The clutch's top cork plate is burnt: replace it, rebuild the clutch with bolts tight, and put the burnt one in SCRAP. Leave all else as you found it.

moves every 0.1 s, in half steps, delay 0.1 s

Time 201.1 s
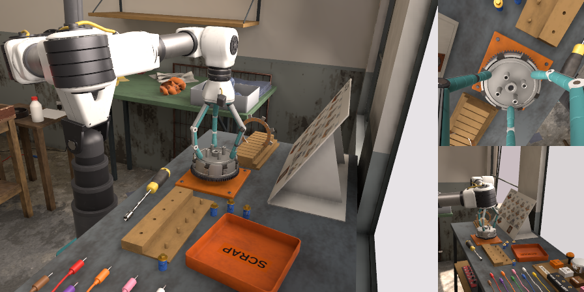C523 R502602469500600500409500542085t500452699i542525699m457525699e442529399

Rt500506500i492495500m509495500
Rt500499500i499499500m502499500
Rt500491500i506503500m494503500
Rt500488500i509505500m492505500
Rt500489501i510505500m490506500
hold
Rt500499500i503501500
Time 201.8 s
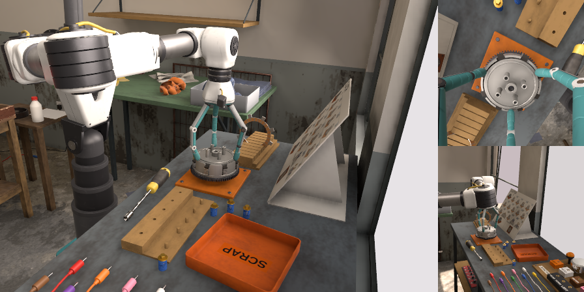C523 R502602469500600500409500542106t500440700i551530699m449529699e442530399

Rt500501500i500500501m499500500
Ri499500500m501499500
Rt500501500
R500488503
R499468502m501500500
R497460500
R497468500
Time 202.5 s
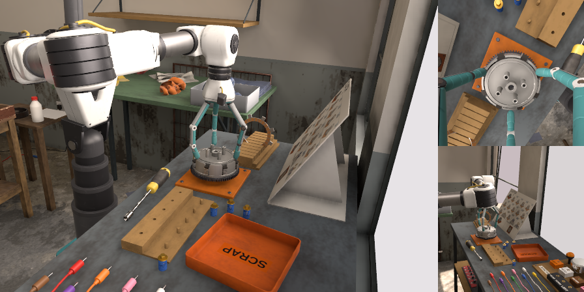C523 R502600469500600500409500542107t500441700i551530699m448530699e442529399

hold
hold
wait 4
R499498504
R501498506
hold
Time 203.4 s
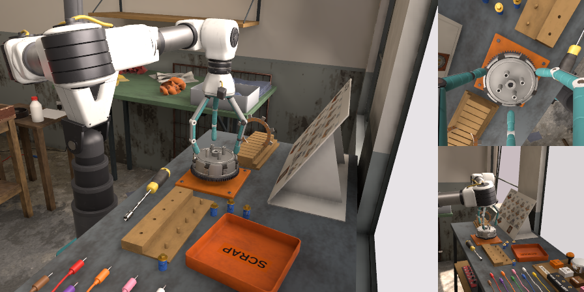C523 R501597469500600500409500542106t500441700i551530699m448530699e442527399

hold
hold
hold
R500502503
R500508503
R500518503
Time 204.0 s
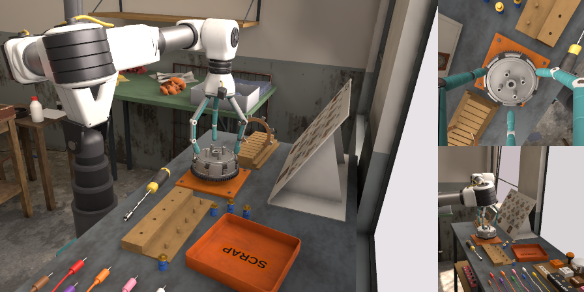C523 R502597469500600500409500542106t500441700i551530699m448530699e442527400

R499526504
R498526503
R499520504
hold
hold
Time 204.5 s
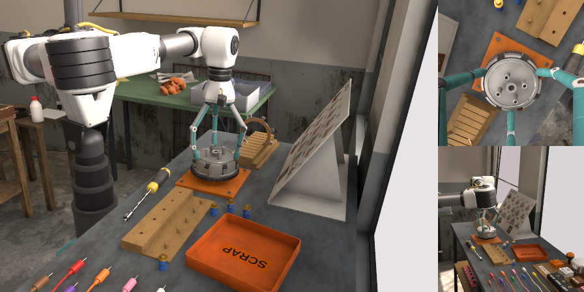C523 R502602469500600500409500542106t500441700i551530699m448530699e442530399

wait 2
R499500502t500506500m505497500
R496502502t500511500m510494500
Rt500501500i498498500m502499500
Rt500501500i492495500m507496500
Rt500504500i489494500m510494500
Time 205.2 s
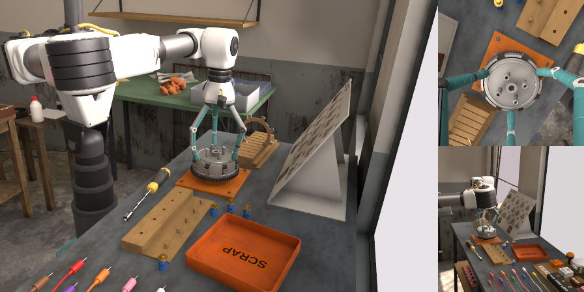C523 R502602469500600500409500542102t500446700i552530699m449529699e442530399

Rt500506500i487493500m512494500
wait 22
R499498502
hold
hold
Ri488494500
Rt500503500i490495500m511495500
Rt500508500i490495500m511494500
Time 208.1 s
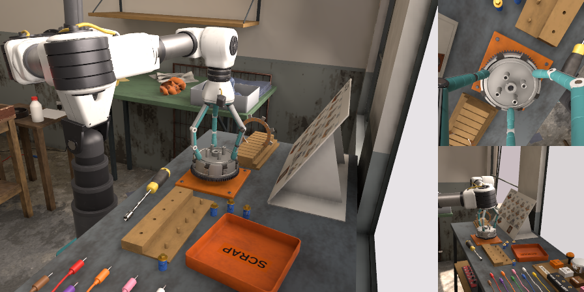C523 R501602469500600500409500542090t500448699i544525699m456525699e442530399

R498502503t500511499i491495499m510494499
Ri490495499m511494499
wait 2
Rt500504500i494496500m507496500
Rt500496500i501501500m500501500
Rt500490500i508505500m493505500
Rt500489500i509506500m491506500
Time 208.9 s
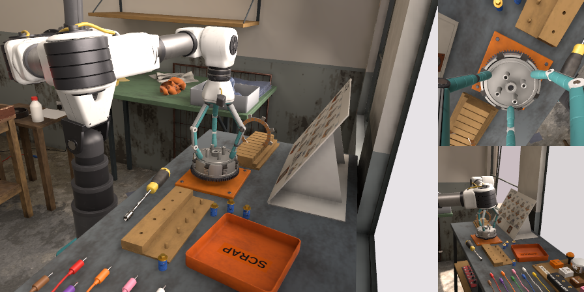C523 R501602469500600500409500542085t500451699i543524699m457524699e442530399

Rt500490500i510506500m490506500
Rt500497500i504502500
hold
Rt500501500i499499500m500499500
Rm501499500
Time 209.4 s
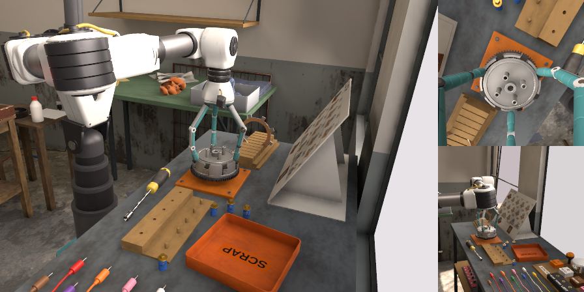C523 R501602469500600500409500542108t500440699i552530699m447530699e442530399

R500496503m502499500
R500482503
R500464503
R500462503
R499472502
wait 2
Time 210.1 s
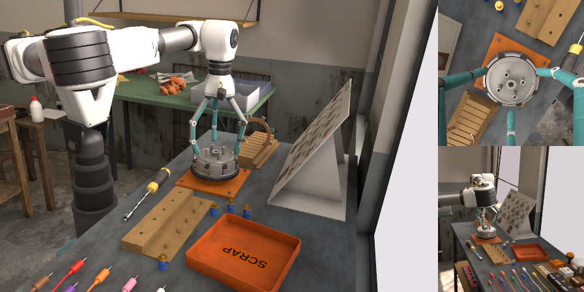C523 R501597469500600500409500542107t500440699i552530699m448530699e442528400

hold
hold
R500502503
R502508504
R502518504
R502526504
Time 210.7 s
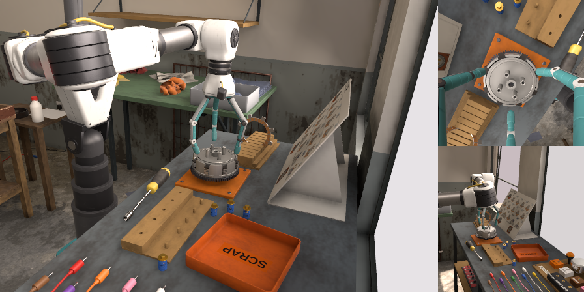C523 R502598469500600500409500542107t500440699i552530699m448530699e442528400

R500526503
R499520502
hold
hold
hold
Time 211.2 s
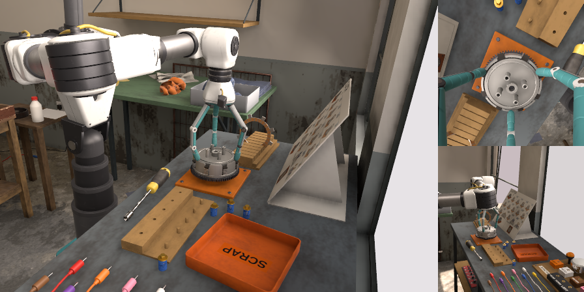C523 R502602469500600500409500542107t500440699i552530699m448530699e442531399

hold
R498500503t500506500i494497500m505497500
R498502503t500512500i489494500m510494500
Rt500502500i497499500m503498500
R499502502t500502500i491496500m509496500
Rt500505500i487494500m513494500
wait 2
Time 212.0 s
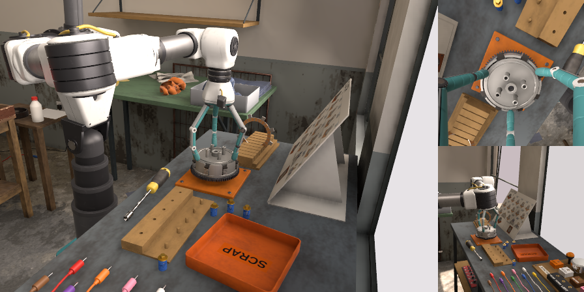C523 R501602469500600500409500542102t500446699i552529699m448529699e442531399

Ri487494500m513494500
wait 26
R499496502
R499490502t500498500i495499500m505499500
Ri495498500m506498500
Rt500497500
Rt500499500i501500500m499500500
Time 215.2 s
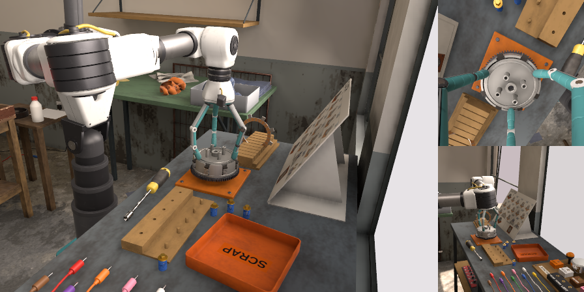C523 R501601469500600500409500542095t500446699i547527699m453527699e442531399

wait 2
R499500504
R499502504
R500506503
hold
R499504502
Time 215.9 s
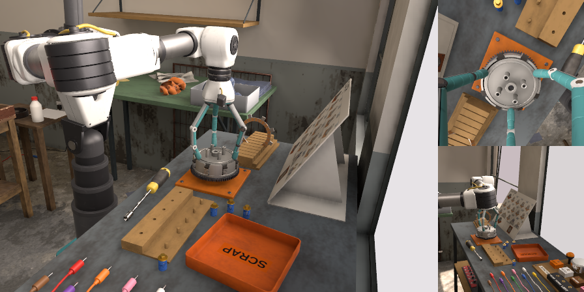C523 R502602469500600500409500542097t500444699i547527699m453527699e442531399

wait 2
Rt500505500
hold
Rt500501500
Rt500504500i493496500m507496500
Rt500507500i489494500m511494500
hold
Rt500509500i489494500m509495500
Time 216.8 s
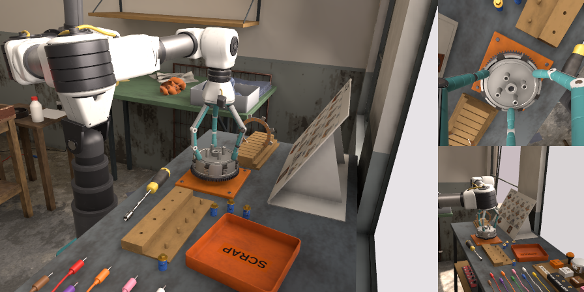C523 R502602469500600500409500542092t500447699i545526699m455526699e442531399

Rt500507500i490495500m510494500
Rt500507499i490494499m511494499
hold
hold
Rt500506500
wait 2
Rt500512499i483491498m517490498
Rt500516498i478488497m522487497
Rt500517498i477487497m524486497
Ri476486496m524486496
R499502502
R499498502
R499490502
R498484503
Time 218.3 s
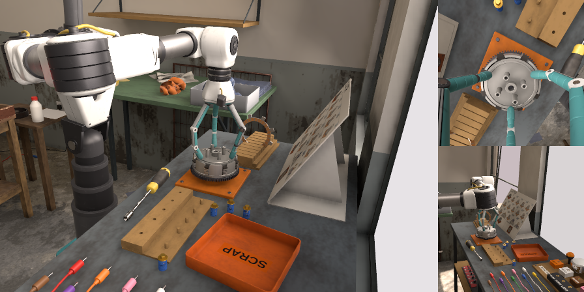C523 R502602469500600500409500542085t500452699i542524699m457525699e442531399

R499474504
R499468504
R499464504e496476502
R498462503
R498460503
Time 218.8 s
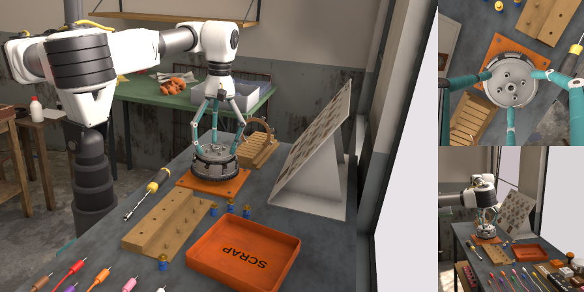C523 R502598469500600500409500542085t500452699i543524699m457525699e442529400

R499458502
R493464492
R483476477
R465490450
R447496421
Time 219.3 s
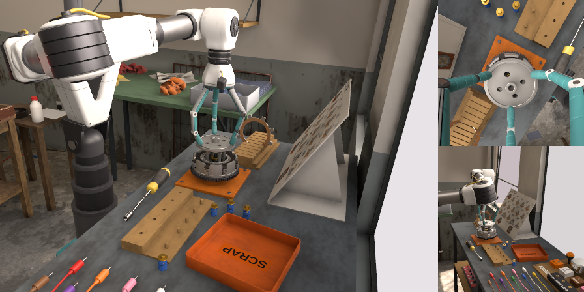C523 R501591468500600500409500542085t500452699i543524699m457525699e440525399

R435500401e399514432
R429500392e387514433
R428510394e385518439
R430524398
R433546403
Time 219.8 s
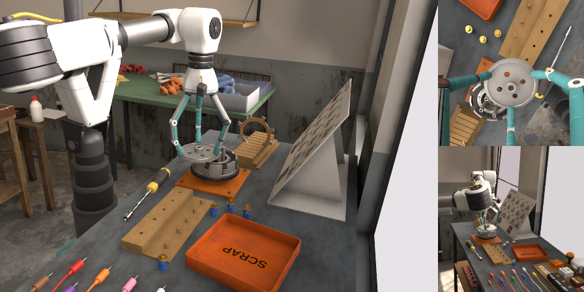C523 R489591449500600500409500542085t500452699i543524699m457525699e422527387

R438564407
R447568418
R455560435
R469548456
R482540478
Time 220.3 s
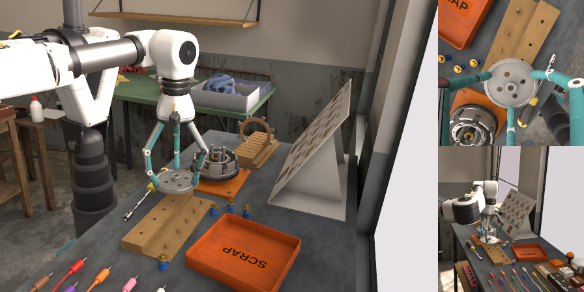C523 R477603430500600501409500542085t500452699i543524699m457525699e402535379

R493530492
hold
hold
hold
hold
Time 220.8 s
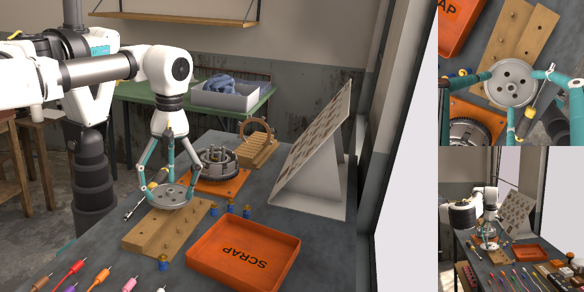C523 R475609427500600500409500542085t500452699i543524699m457525699e398539378

R499508504
R499516504
R498526503
R499526502
R499518502
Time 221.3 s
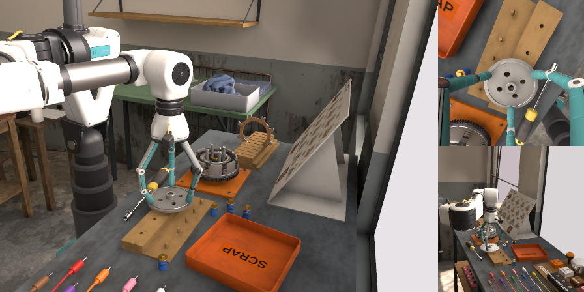C523 R475612427500600500409500542085t500452699i543524699m457525699e398540378

Re494500498
hold
hold
hold
hold
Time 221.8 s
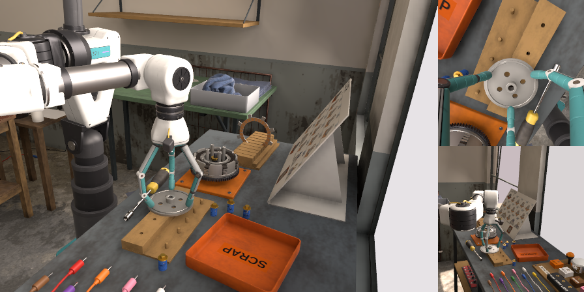C523 R475613427499600500409500542085t500452699i543524699m457525699e399540378

R498500503t500514498i479488497m521488497
Rt500503500i492496500m509495500
Rt500490501i507504501m494504501
Rt500485500i512507500m489507500
Rt500484500i514509500m487508500
Rt500493500
Rt500499500i502502500m498501500
Ri499500500
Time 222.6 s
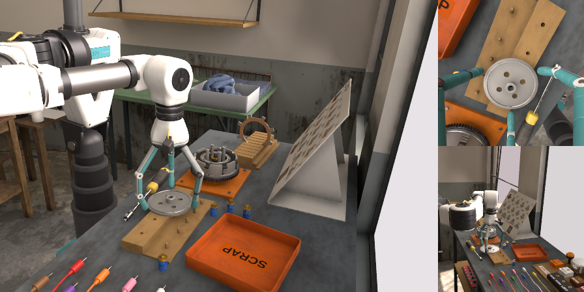C523 R475614427500600500409500542116t500436699i556532700m445532700e398540378

R500494503t500501500
R500486503
R500474503
R500462503
R501448506
